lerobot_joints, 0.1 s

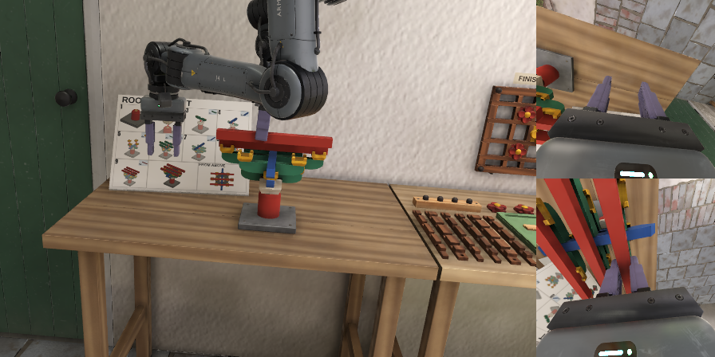R joints 71 -11 -112 96 -71 -23 141, 251 113 254, 4 6 -100, -82 57 0, 19. L joints -14 -5 17 113 -6 -98 -42, 332 330 212, 0 0 -100, 50 87 1, 49. Torso joints 775. Base. Camera -670 707 508, 79 -53 -32, -54 -84 7
{"right_j1.pos": 71.4, "right_j2.pos": -10.7, "right_j3.pos": -112.1, "right_j4.pos": 95.9, "right_j5.pos": -70.7, "right_j6.pos": -23.5, "right_j7.pos": 141.3, "right_grip.pos": 20, "left_j1.pos": -14.3, "left_j2.pos": -5.2, "left_j3.pos": 17.2, "left_j4.pos": 113.0, "left_j5.pos": -6.1, "left_j6.pos": -97.6, "left_j7.pos": -41.6, "left_grip.pos": 52, "t1.pos": 774.6, "forward.pos": 0.0, "left.pos": 0.0, "turn_left.pos": 0.0}

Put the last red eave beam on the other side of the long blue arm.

{"right_j1.pos": 69.7, "right_j2.pos": -11.5, "right_j3.pos": -113.4, "right_j4.pos": 93.3, "right_j5.pos": -68.9, "right_j6.pos": -24.5, "right_j7.pos": 139.5, "right_grip.pos": 0, "left_j1.pos": -14.3, "left_j2.pos": -5.3, "left_j3.pos": 17.3, "left_j4.pos": 113.0, "left_j5.pos": -6.1, "left_j6.pos": -97.6, "left_j7.pos": -41.7, "left_grip.pos": 52, "t1.pos": 774.9, "forward.pos": 0.1, "left.pos": 0.1, "turn_left.pos": 0.0}
